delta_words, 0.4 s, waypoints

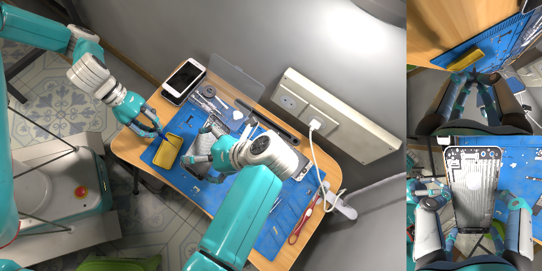R 37 655 207, -50 82 28, 15 40 -90, 96, tips 0 -55 124, 53 0 124, 0 54 123, -56 0 124. L -92 708 287, 64 68 -35, 32 17 93, 4, tips 0 9 123, 8 0 123, 0 -9 123, -10 0 124. Base. Camera 785, 4 93 36, 100 -5 0

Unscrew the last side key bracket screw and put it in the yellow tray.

R right 0 close 14t500516500i473500497m500471497r529500498 L right 0 tipaway 0 close 4t500493496i488502493m502512493r513502493 B500500500
